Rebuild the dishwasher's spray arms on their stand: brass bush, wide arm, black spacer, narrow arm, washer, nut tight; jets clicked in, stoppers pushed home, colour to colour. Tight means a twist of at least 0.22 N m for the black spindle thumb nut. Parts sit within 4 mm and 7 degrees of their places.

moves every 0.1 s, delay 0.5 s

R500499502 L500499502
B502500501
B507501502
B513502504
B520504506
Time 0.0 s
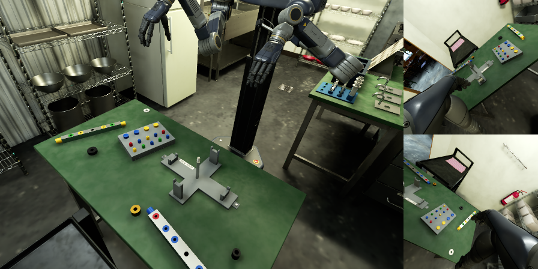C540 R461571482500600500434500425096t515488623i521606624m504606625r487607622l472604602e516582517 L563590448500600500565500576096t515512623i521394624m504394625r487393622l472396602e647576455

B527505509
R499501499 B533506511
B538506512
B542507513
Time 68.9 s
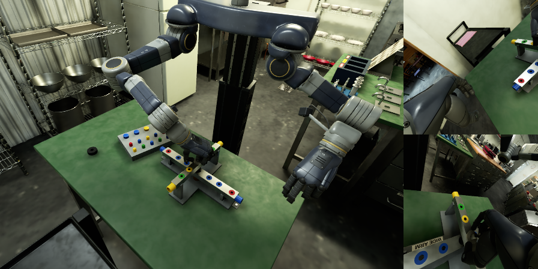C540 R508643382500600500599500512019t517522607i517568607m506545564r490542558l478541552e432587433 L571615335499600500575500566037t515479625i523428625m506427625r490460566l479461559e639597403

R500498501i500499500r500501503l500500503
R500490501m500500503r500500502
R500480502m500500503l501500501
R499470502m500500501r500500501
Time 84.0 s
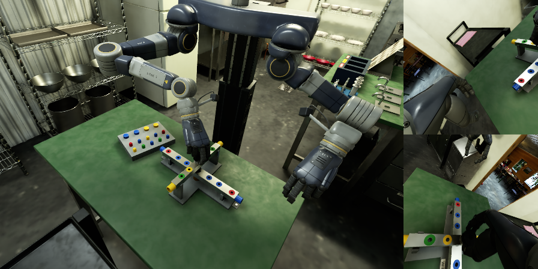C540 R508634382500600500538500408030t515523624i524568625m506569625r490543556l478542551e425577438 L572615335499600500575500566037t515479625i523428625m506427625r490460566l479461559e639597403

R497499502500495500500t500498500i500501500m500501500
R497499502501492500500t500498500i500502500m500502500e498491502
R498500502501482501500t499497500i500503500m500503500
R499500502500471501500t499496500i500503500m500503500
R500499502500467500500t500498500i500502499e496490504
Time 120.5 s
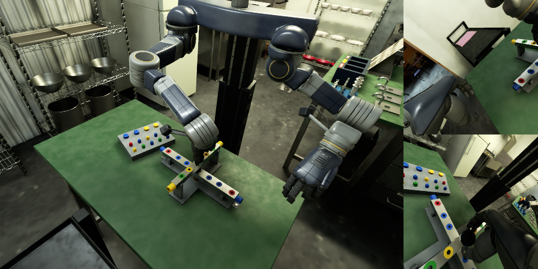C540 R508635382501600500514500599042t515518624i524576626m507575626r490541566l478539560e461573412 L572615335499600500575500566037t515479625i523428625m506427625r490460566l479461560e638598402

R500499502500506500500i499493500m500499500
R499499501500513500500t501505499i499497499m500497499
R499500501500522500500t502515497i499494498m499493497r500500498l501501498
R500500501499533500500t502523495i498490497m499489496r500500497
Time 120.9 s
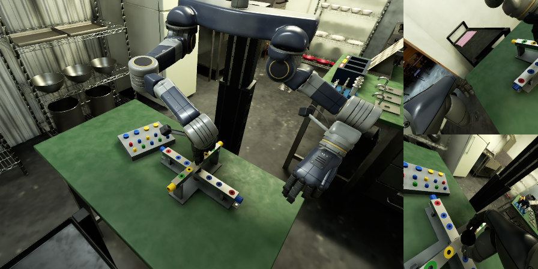C540 R508635381501600500516500599035t515521624i524570626m507571626r490541566l478539560e460576413 L572615335499600500575500566037t515479625i523428625m506427625r490460566l479461560e639598402

R500500501499542500500t502520496l501501497e465507518
R500499501500546500500r500500497e463513524
R499499501500546500500t501520495i498489497m500489496r500500497l500500498
R499499501500546499500t502521494i499488496m500488495l500500498e464510530
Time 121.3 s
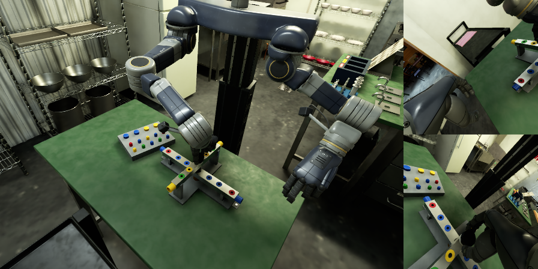C540 R508635382500600500531500595033t515521624i524568626m507570626r490541565l478539559e458577414 L572615335499600500575500566037t515479625i523428625m506427625r490460566l479461560e639598402

R499499501500547500500t502521494r500500497l500500498
R499499501500547500500l500501498e470499529
R499499501499546500500r500501497l500501498
R499499501499543500500
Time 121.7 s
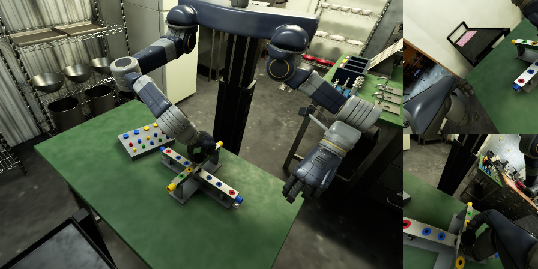C540 R508635382499600500586501551031t515523624i524568626m506570626r490541561l479540556e440583425 L571615335499600500575500566037t515479625i523428625m506427625r490460566l479461560e638598402

R499499501500540500500r500501498l500501498e486480513
R498499502500538500500e492486508
R499499502500537500500e497512507
R499499502500536500500r499501499e505534504
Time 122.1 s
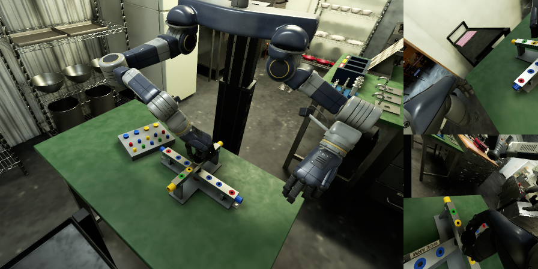C540 R508635382499600500598501482031t514523624i525568625m506570625r490541558l478541553e427583438 L572615335499600500575500566037t515479625i523428625m506427625r490460566l479461560e639598402

R498499502500534501500e509532499
R498499502500529501500
R498499501499518501500
hold
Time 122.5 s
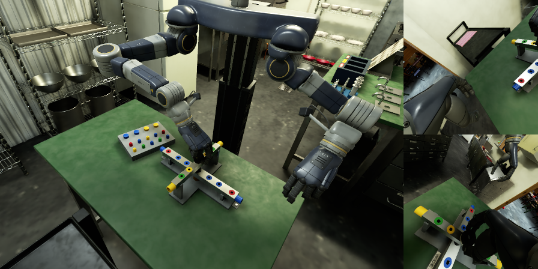C540 R508635382500600500572500430030t514523624i525568625m506570625r490542556l478542551e423581442 L572615335499600500575500566037t515479625i523428625m506427625r490460566l479461560e638598402

R498499502500501501500
hold
R499499501500500500500
hold
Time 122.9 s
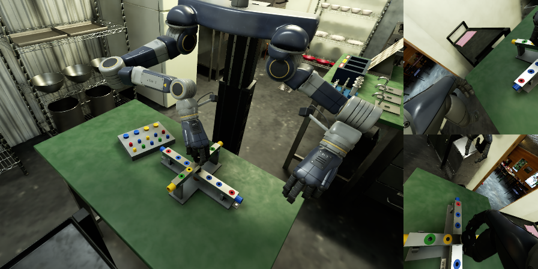C540 R508635382501600500538500407030t514524624i525568625m506570625r489542556l478542551e427590441 L572615335499600500575500566037t515479625i523428625m506427625r490460566l479461560e638598402

R499499502
hold
R500499501500500500500
hold
R499499502
hold
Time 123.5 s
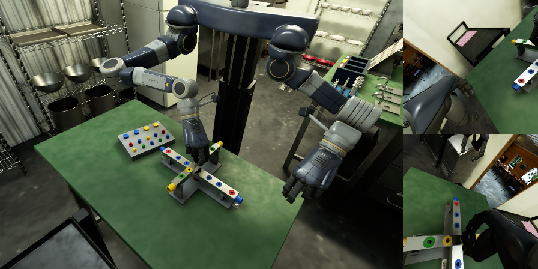C540 R508635382501600500537500407030t514524624i525568625m506570625r489542556l478542551e427591441 L572615335499600500575500566037t515479625i523428625m506427625r490460566l479461560e638598402

hold
R499499502500499501500t502511498i498494499m500494498
R498499502500497501500t500501500i500501500m500499500
R498499502500495500500t500498500i500501500m500501500
R498499502500492500500t500497500i500502500m500502500
R499500502500482501500t499496500i500503500m500503500
R500500502500471500500m500503500e493487504
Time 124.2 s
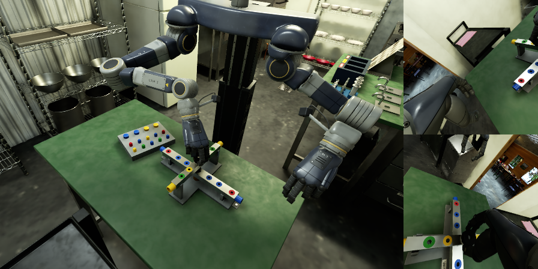C540 R508635381500600500537500407031t514523624i525568625m506570625r489542556l478542551e427590441 L572615335499600500575500566037t515479625i523428625m506427625r490460566l479461560e638598402

R499499501500466499500e493485503
R499499501499463499500
R500499501499461500500i500502500r500500501l500500501
R500499501500459500500r500499502
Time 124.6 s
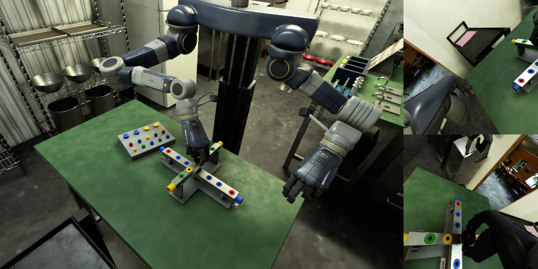C540 R508635382500600500544500410035t514521624i525571626m506573626r489542556l478542551e426590442 L572615335499600500575500566037t515479625i523428625m506427625r490460566l479461560e638598402

R500500501500457500500t501500500i499502500r501497503l500500503
R501500502500454500500r500499505l501498505e523502474
R500499502500451500500r500499504l501499503
R500499501500450500500r500500503l501498504e533492468
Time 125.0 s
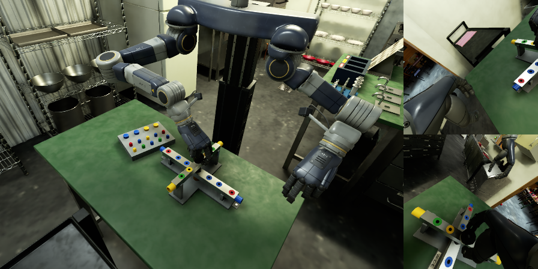C540 R507635382500600500586500448041t514518624i525573625m506575626r489542556l478542551e425586442 L571615335499600500575500566037t515479625i523428625m506427625r490460566l479461560e638598402

R500500502500450500500r500500502e536483467
R499500502500450500500r500500502l501499503
R499499501500452500500r500500502l500500502e541487474
R500499501499457500500r500500502
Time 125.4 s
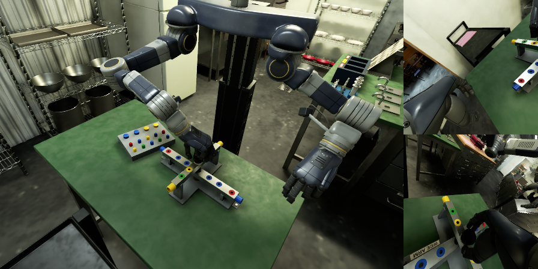C540 R508635382499600500599501514042t514518624i524575626m506575626r490540561l478540555e435587431 L571615335499600500575500566037t515479625i523428625m506427625r490460566l479461560e638598402

R499499501499464500500r500500502
R499500502500474500500e521491491
R499500502500484501500
R499500501500493501500
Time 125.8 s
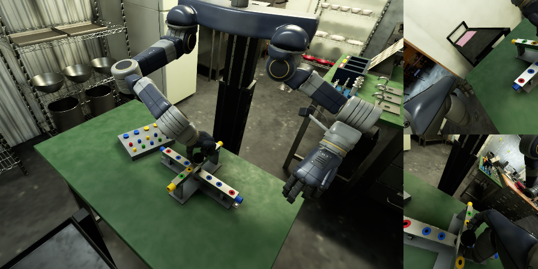C540 R508635382500600500569500573042t515518624i524575626m506575626r490540563l479539558e447583420 L572615335499600500575500566037t515479625i523428625m506427625r490460566l479461560e638598402

hold
hold
Ri500499500m500498500
R500499502499501500500t500505500i500495500m500494500
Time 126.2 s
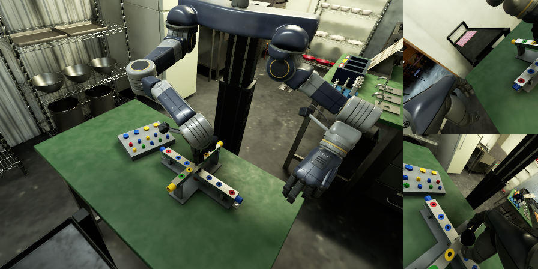C540 R508635382501600500518500598042t515518624i524575626m506575626r490540566l478539560e461578413 L572615335499600500575500566037t515479625i523428625m506427625r490460566l479461560e638598402

R500499502499502500500
R499499502500504500500i500494500m500494500
R499500502500507499500t500499500i500494500m500499500
R499500501500514499500i500494500
R499500501500523500500t501506499i499498499m500496498
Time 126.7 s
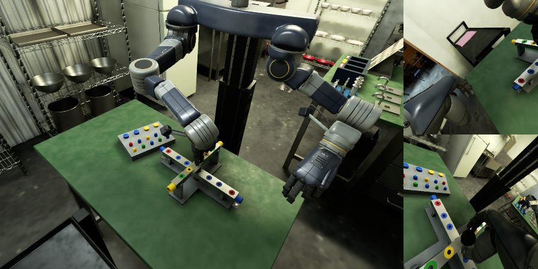C540 R508635382500600500515500599041t515518624i524575626m506574626r490540566l478539560e461578413 L571615335499600500575500566037t515479625i523428625m506427625r490460566l479461560e638598402

R500500501500534500500t502515497i499495498m500492497r500501498l501500498e474506512
R500500501500542500500t502522495i498490497m499489496r500500497
R500499501500546500500t502516497i498491498m499491497r500500497l501500497
R500499501499547500500r500500497e462511528
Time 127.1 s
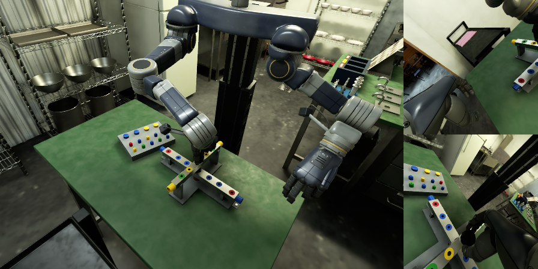C540 R508635382500600500524500597034t514520624i524569626m506570626r490540566l478539560e458579414 L572615335499600500575500566037t515479625i523428625m506427625r490460566l479461560e638598402

R499499501499546500500t501516496m500490497r500500497l501500497
R499499501500546500500t501518495i499489497r500500497e468505530
R499499501500547500500t501520495i499488497m500488496r500500497l500500498e471497528
R499499501500546500500t501521495r500501497l500500498
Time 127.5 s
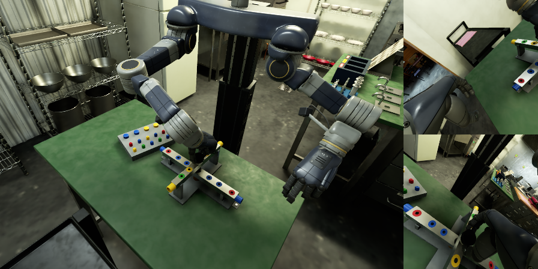C540 R508635382500600500571500570031t514523624i524568625m506569625r490540564l479539558e444583422 L571615335499600500575500566037t515479625i523428625m506427625r490460566l479461560e638598402

R499499501499543500500l500500498
R499499501499539500500t502521494r500501498l500501498e486483513
R499499501500538500500e492492508
R499499501500538500500e500520507
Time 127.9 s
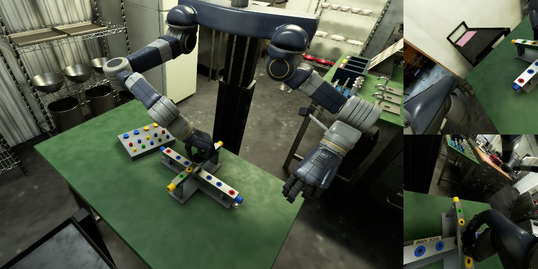C540 R508635382499600500599501516031t515523624i524569625m506569625r490540561l479539555e433586432 L572615335499600500575500566037t515479625i523428625m506427625r490460566l479461560e638598402

R499499501500538500500r499501499l500501499e508539505
R498499501500534500500
R498499501500527501500
R499499501500515501500r500502499
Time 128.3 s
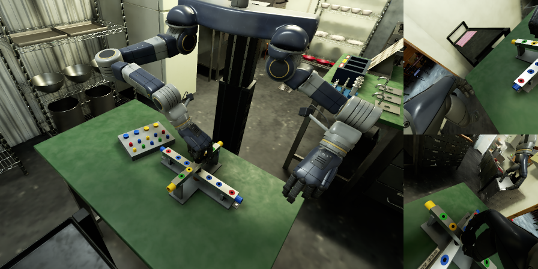C540 R508635382500600500584500446031t514523624i525568625m506570625r490541557l479540552e423581442 L572615335499600500575500566037t515479625i523428625m506427625r490460566l479461560e639598402

R499499501500505501500
hold
hold
R498499502500499500500t501515497i498491498m500491497
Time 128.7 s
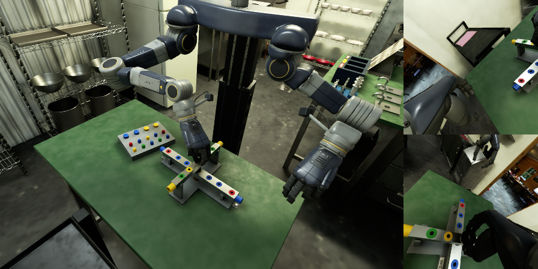C540 R508635382501600500545500411030t514524624i525568626m506570626r490542556l478541551e427592442 L572615335499600500575500566037t515479625i523428625m506427625r490460566l479461560e638598402

R498499502500497500500t500504499i499498499m500497499
R498499502500496500500t500499500i500501500m500501500
R498499502500492500500t500498500i500502500m500502500
R499500502500481501500t499497500i500503500m500503500
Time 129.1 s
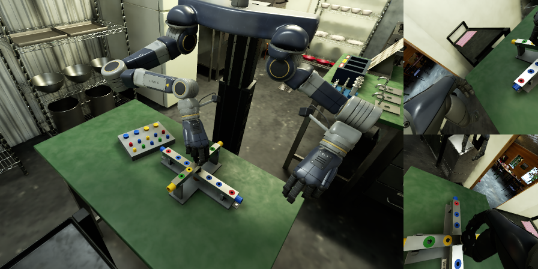C540 R508635382500600500537500407031t514523624i525568626m506569626r490543556l478541551e428593441 L572615335499600500575500566037t515479625i523428625m506427625r490460566l479461559e638598402

R500500502500471501500t499496500i500504500m500504500
R500500502500465500500t500497500i499504500m500504500r500499502l501498503e494485501
R500499501500462499500r500498506l500498505
R499499500500459499500m500500499r500498504
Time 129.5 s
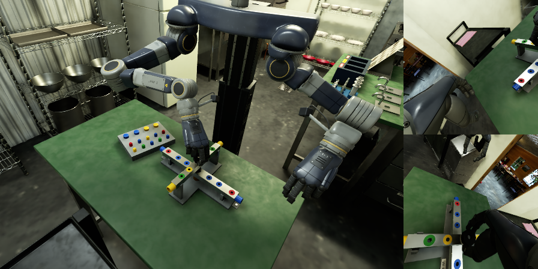C540 R508635382500600500542500409034t515522624i525571626m506571626r490543556l478541551e426592443 L572615335499600500575500566037t515479625i523428625m506427625r490460566l479461560e638598402

R500499501500456500500t501500500i500500499r500498506l500500502
R500500501500454500500i500499500r500499505l501500502
R500500502500452500500e524500473
R500499502500451499500r500500502
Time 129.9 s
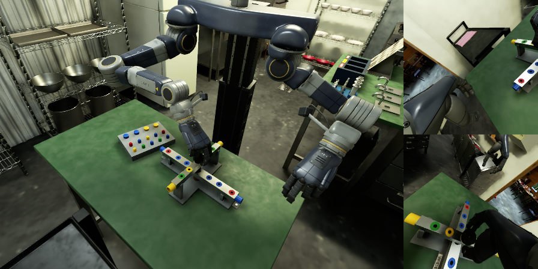C540 R508635382499600500577501437042t514518624i524575626m506576626r490543557l479540553e424587443 L571615335499600500575500566037t515479625i523428625m506427625r490460566l479461560e638598402

R500499501499451499500l500500502e533490467
R500500502499451500500r500500501e535481467
R500499502500451501500l500500502
R499499501500453500500e541484473
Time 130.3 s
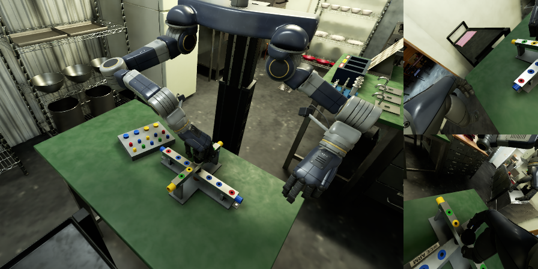C540 R507636382499600500600501499042t515518624i524575625m506575625r490540564l478539557e432589434 L571615335499600500575500566037t515479625i523428625m506427625r490460566l479461560e638598402

R499500501500458500500
R499500501499465500500
R499500502499476500500
R499500502500486501500e512491495
